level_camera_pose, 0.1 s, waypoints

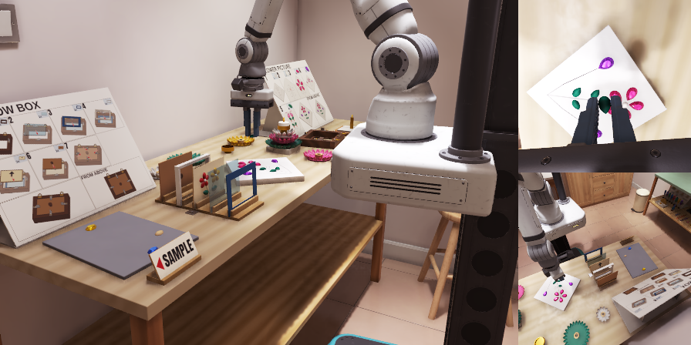R -21 304 1319, -1 100 -1, -94 0 34, 13. Base. Camera 1200, 0 31 95, 100 0 0
R495576580499600499406500534013 B500500500

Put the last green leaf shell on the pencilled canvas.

R500580586500600500403501526013
